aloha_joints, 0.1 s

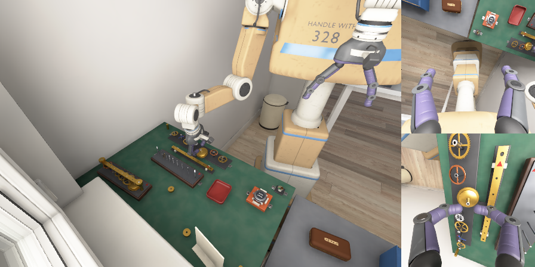R joints 15 3 40 80 -36 -114 17, 275 -430 878, -30 8 -95, 89 -34 -31, 19, tips 0 -18 130, 0 17 131. L joints 118 -14 -93 91 -79 27 -73, 284 -29 1191, 0 0 -100, 0 -100 0, 126, tips 0 75 146, 0 -74 147. Torso joints 671. Base. Camera 822 -237 1448, -73 -25 -64, -31 95 -2
[2.057, -0.249, -1.630, 1.584, -1.375, 0.464, -1.275, 1.00, 0.000, 0.075, 0.146, 0.000, -0.074, 0.147, 0.262, 0.061, 0.694, 1.394, -0.626, -1.995, 0.304, 0.15, 0.000, -0.018, 0.130, 0.000, 0.017, 0.131, 0.671, 0.000, 0.000, 0.000]

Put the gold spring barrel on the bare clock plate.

[2.057, -0.250, -1.630, 1.582, -1.376, 0.465, -1.277, 1.00, 0.000, 0.075, 0.146, 0.000, -0.074, 0.147, 0.262, 0.061, 0.694, 1.393, -0.626, -1.996, 0.303, 0.15, 0.000, -0.018, 0.130, 0.000, 0.017, 0.131, 0.671, 0.000, 0.000, 0.000]
